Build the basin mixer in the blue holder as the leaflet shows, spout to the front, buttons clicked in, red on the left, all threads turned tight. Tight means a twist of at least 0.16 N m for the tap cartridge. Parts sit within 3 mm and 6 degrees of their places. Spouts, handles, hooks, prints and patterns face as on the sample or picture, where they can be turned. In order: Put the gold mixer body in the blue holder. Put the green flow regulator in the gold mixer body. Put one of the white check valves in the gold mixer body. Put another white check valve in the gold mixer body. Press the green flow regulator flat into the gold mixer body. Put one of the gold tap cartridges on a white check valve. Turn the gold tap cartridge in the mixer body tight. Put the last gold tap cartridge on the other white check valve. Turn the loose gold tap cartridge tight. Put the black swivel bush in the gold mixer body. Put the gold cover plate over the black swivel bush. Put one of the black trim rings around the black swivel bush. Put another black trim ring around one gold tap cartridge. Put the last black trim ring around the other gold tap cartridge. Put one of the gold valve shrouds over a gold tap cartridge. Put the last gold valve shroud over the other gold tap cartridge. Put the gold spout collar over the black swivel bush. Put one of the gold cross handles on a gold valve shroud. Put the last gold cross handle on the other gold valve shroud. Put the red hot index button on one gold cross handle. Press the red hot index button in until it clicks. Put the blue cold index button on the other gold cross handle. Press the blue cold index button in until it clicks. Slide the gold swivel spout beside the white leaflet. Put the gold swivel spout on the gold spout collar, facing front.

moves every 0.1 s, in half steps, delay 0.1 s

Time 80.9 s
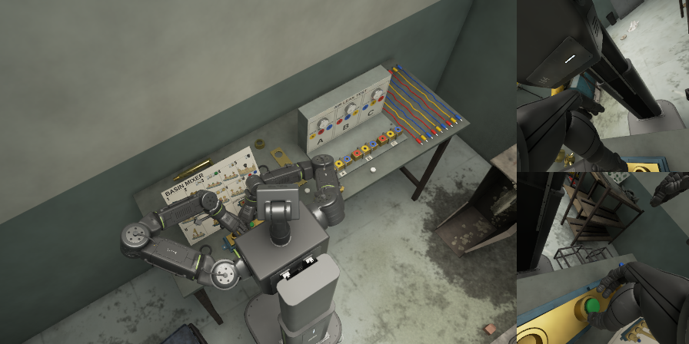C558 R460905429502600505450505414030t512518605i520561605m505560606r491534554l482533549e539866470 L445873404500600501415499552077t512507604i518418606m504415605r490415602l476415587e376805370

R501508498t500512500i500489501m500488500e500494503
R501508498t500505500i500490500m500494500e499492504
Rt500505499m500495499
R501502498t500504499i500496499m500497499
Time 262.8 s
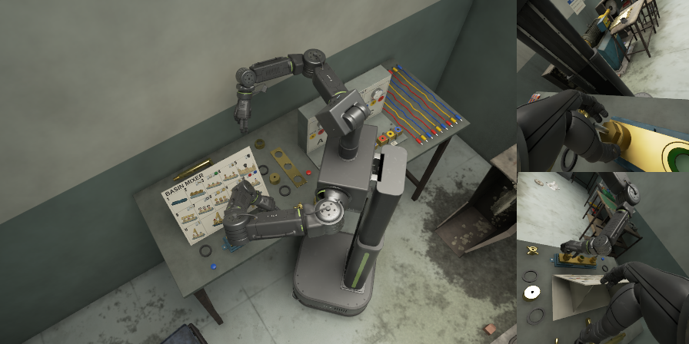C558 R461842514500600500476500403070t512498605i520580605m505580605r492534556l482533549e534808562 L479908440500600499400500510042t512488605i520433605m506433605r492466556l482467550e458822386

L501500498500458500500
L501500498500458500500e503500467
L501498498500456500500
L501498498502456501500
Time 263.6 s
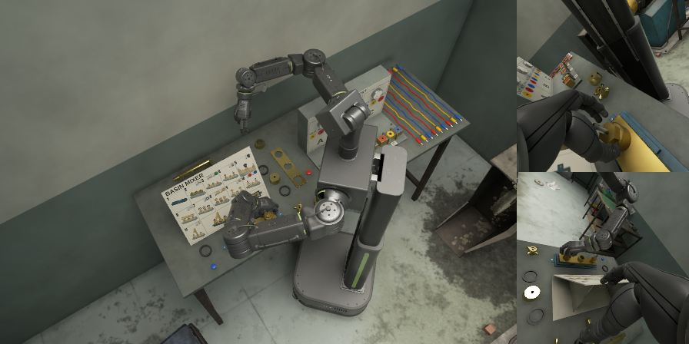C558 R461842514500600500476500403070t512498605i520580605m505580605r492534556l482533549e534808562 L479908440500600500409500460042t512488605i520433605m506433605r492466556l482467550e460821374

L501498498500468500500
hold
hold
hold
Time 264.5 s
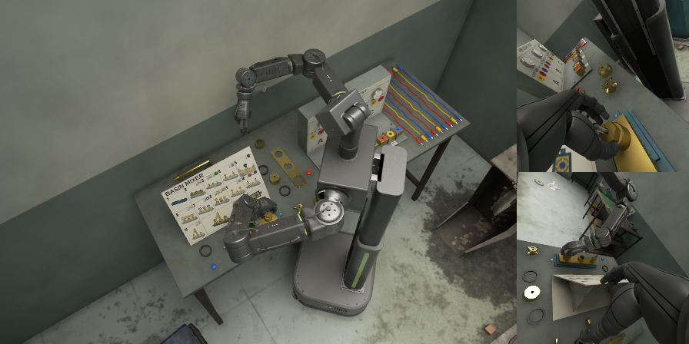C558 R461842514500600500476500403070t512498605i520580605m505580605r492534556l482533549e534808562 L479908440500600500417500445034t513484605i520438605m506438605r492466556l482467550e460820370

Li500505500m500505500
Lt500501500i500505500m500505500
Li500505500m500505500
Li500505500m500505500
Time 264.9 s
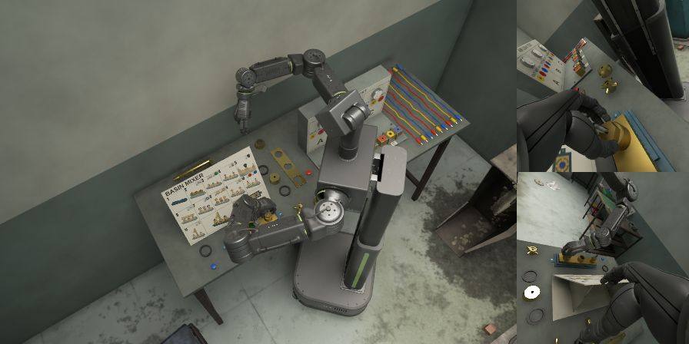C558 R461842514500600500476500403070t512498605i520580605m505580605r492534556l482533549e534808562 L479908440500600500417500445027t512483605i520443605m505443605r492466556l482467550e460820370

Li500505500m499500500
Li500505500m500499500
Lt501493499i499502499m500503499
Lt502477494i498509496m500511496r500500498l500500499
Lt503470490i497513495m499515494l500500498
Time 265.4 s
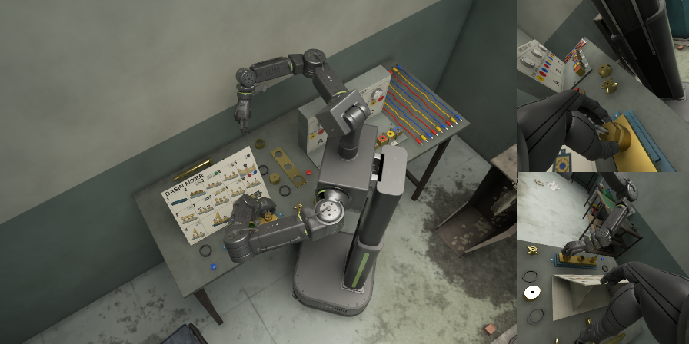C558 R461842514500600500476500403070t512498605i520580605m505580605r492534556l482533549e534808562 L479908440500600500417500445025t512484605i520447606m505445605r492466556l482467550e460820370

Lt503468488i497516494m499515493r500500497l501500498
Lt504467486i497517493m499516492l501500498
Lr500500498l501500498
Li498518492r500500498
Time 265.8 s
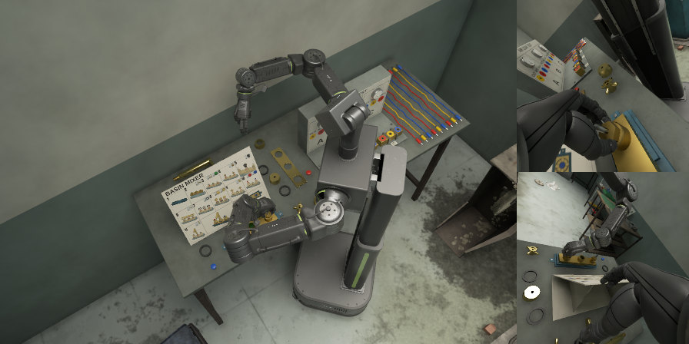C558 R461842514500600500476500403070t512498605i520580605m505580605r492534556l482533549e534808562 L479908440500600500417500445020t512480604i519447605m504447605r492466553l483467548e460820370

Lt504468487r500500498l500500498
hold
Lr500500498l500500498
hold
hold
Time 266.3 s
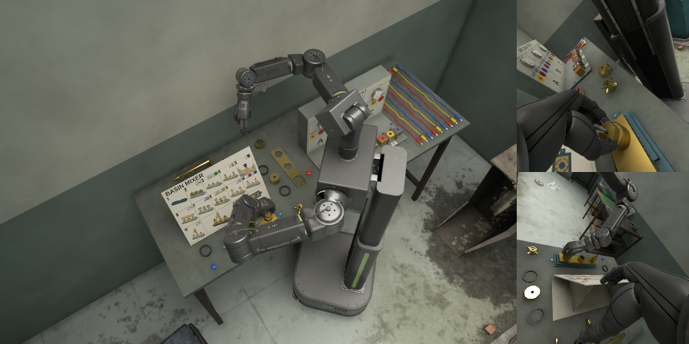C558 R461842514500600500476500403070t512498605i520580605m505580605r492534556l482533549e534808562 L479908440500600500417500445020t512480604i517447605m503447605r492466550l482467545e460821370

L503498500500516500500i500518493r499499498l500499499
L501498498500530500500
L504498498500542500500
L504498498500546500500t504466485m501515492r500499499l500499499e493502538
L505498497500548500500t504468486i496517493m501513493
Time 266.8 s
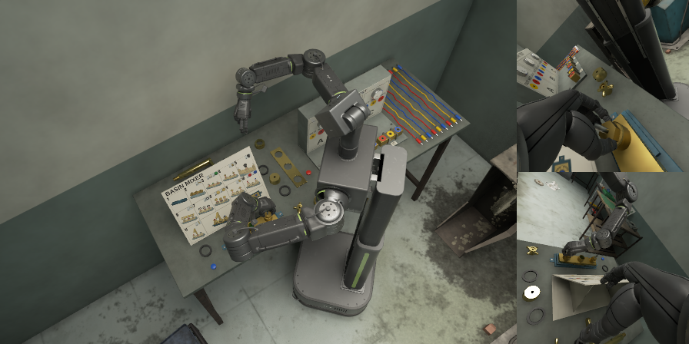C558 R461842514500600500476500403070t512498605i520580605m505580605r492534556l482533549e534808562 L479908440500600500410500457019t511480604i521448605m503448604r491466548l482466543e460822372

L504498495500548500500t505465485i496518493m501514493r500499499
L504498495500548500500t506462482i495520491m500517491r500499499
L504498495500546500500t508458478i494521490m499519490
L502498497499546502500t510457476i493521489m497521488
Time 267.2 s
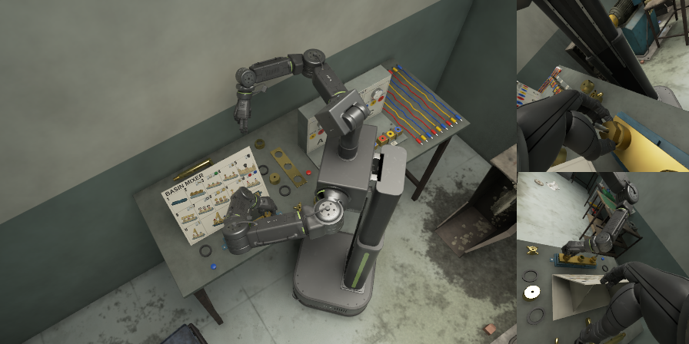C558 R461842515500600500476500403070t512498605i520580605m505580605r492534556l482533549e534808562 L479908440500600500402500480019t509480604i523449605m506448605r492465547l482465543e459822379

L501498496499546502500t511462482i493517492m497518490e497498539
L502498497500546500500t512466485i494515493m498517491
L501498498500546500500t512462481i495518491m499518490
L502498497500548500500t511468486i494516493m500514493
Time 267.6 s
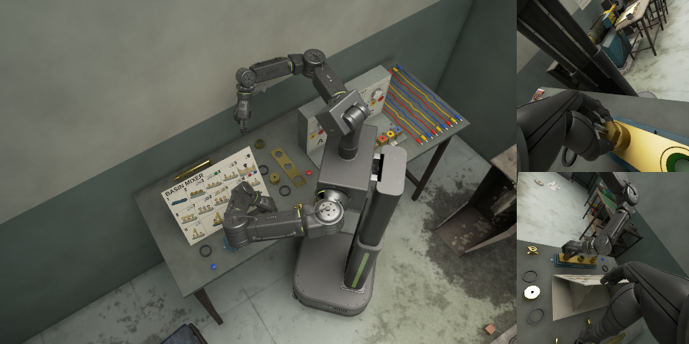C558 R461842514500600500476500403070t512498605i520580605m505580605r492534556l482533549e534808562 L479908440500600500400500508017t507479604i523450605m504448604r492464547l482465543e458823385

L501498493500548503500t510463483i493518492m498516492e499494543
L502498494502548501500t508466485m499514493
L501498493499544502500
L499498492500530500500t507461481i490521490m498515492
